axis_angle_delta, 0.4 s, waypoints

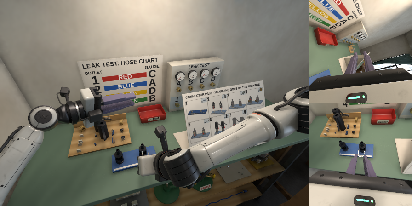R 477 -68 79, 63 19 -75, 5 -98 -20, 24. L 609 -39 269, 40 -90 -15, -17 -24 96, 24. Base. Camera 156 -21 557, 80 -19 -56, -23 -97 0

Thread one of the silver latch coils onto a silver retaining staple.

right position: 0.5 -0.9 -2.9; rotation: -0.94 -0.32 -0.07 11.5; gripper: 1.9
left position: -0.8 -0.2 -2.7; rotation: 0.35 -0.80 -0.49 17.6
base: 0.0 0.0 0.0
